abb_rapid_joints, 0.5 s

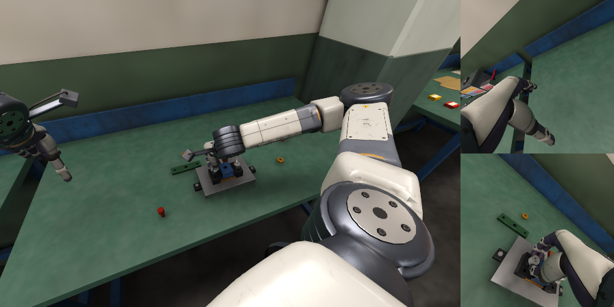R joints 90 78 -107 130 39 -72 88, 467 -347 94, 3 -1 -100, 92 -40 3, 15, tips 15 33 124, 24 63 126, 7 63 125, -10 43 56, -22 42 51. L joints 83 14 -66 88 46 -96 62, 625 -2 253, 0 0 -100, -100 0 0, 96, tips 15 12 123, 21 -106 124, 4 -106 125, -13 -107 122, -28 -104 102. Torso joints 717. Base. Head -46 43. Camera 107 -60 583, 51 -53 -68, -72 -69 0
T_ROB_R: MoveAbsJ [90.2,78.2,-107.4,130.3,38.7,-71.7,88.0], vmax, fine, tool0;
T_ROB_R: g_MoveTo 15.3;
T_ROB_R: Set_thumb [15.2,32.7,123.7];
T_ROB_R: Set_index [23.7,63.1,125.6];
T_ROB_R: Set_middle [6.5,62.9,124.9];
T_ROB_R: Set_ring [-10.0,43.0,55.7];
T_ROB_R: Set_little [-21.9,41.7,50.7];
T_ROB_L: MoveAbsJ [82.6,13.7,-66.0,87.5,46.4,-96.4,61.9], vmax, fine, tool0;
T_ROB_L: g_MoveTo 96.0;
T_ROB_L: Set_thumb [15.1,12.0,123.1];
T_ROB_L: Set_index [21.1,-105.7,124.2];
T_ROB_L: Set_middle [4.0,-106.2,125.3];
T_ROB_L: Set_ring [-12.5,-106.9,121.6];
T_ROB_L: Set_little [-28.1,-104.4,102.2];
Set_torso [716.5];
Set_base [0.0,0.0,0.0];
Set_head [-46.0,43.1];

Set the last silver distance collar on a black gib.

T_ROB_R: MoveAbsJ [88.5,77.7,-108.0,129.6,36.5,-70.6,89.4], vmax, fine, tool0;
T_ROB_R: g_MoveTo 0.1;
T_ROB_R: Set_thumb [16.1,40.6,121.6];
T_ROB_R: Set_index [22.8,58.0,124.3];
T_ROB_R: Set_middle [6.3,60.2,124.1];
T_ROB_R: Set_ring [-10.3,42.4,56.0];
T_ROB_R: Set_little [-21.2,40.9,51.3];
Set_head [-46.0,43.0];
